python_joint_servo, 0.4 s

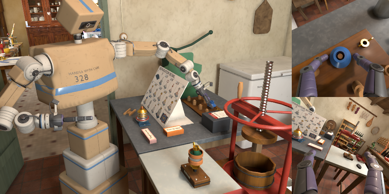R joints -16 43 25 128 -51 19 118, 358 -232 1062, 55 83 -9, 78 -47 41, 126, tips 0 -74 146, 0 74 147. L joints 87 66 -124 65 -26 -7 -145, 483 655 851, 50 28 -82, 49 -87 0, 66, tips 0 42 146, 0 -41 147. Torso joints 522. Base. Camera 1130 -765 1492, -61 71 -36, 77 64 -3
right.servo_j([-0.276, 0.747, 0.435, 2.234, -0.897, 0.333, 2.058])
right.gripper.move(0.126)
right.move_thumb(0.000, -0.074, 0.146)
right.move_index(0.000, 0.074, 0.147)
left.servo_j([1.521, 1.147, -2.157, 1.138, -0.458, -0.117, -2.530])
left.gripper.move(0.066)
left.move_thumb(0.000, 0.042, 0.146)
left.move_index(0.000, -0.041, 0.147)
torso.move(0.522)
base.move(0.000, 0.000, 0.000)

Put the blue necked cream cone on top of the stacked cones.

left.servo_j([1.521, 1.149, -2.157, 1.140, -0.458, -0.119, -2.530])
left.gripper.move(0.055)
left.move_thumb(0.000, 0.035, 0.145)
left.move_index(0.000, -0.031, 0.146)
